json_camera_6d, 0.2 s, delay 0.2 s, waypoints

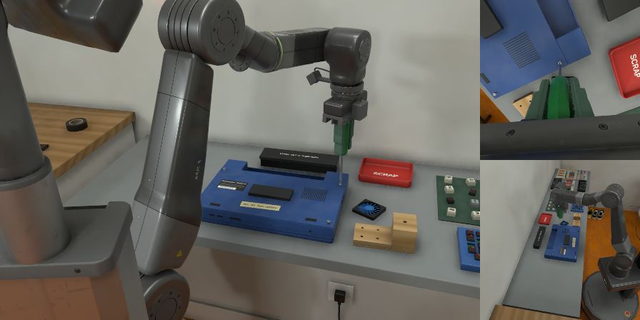R 233 -32 1028, 5 88 47, 65 -39 65, 24. Base. Camera 1438, -5 -88 -47
{"arm": {"position": [0.233, -0.032, 1.028], "rotation": [-0.756, -0.276, 0.594, 0.653, -0.388, 0.651], "gripper": 0.024}, "base": [0.000, 0.000, 0.000]}

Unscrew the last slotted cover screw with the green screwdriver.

{"arm": {"position": [0.233, -0.031, 1.028], "rotation": [-0.966, -0.079, 0.248, 0.256, -0.467, 0.846], "gripper": 0.000}, "base": [0.000, 0.000, 0.000]}
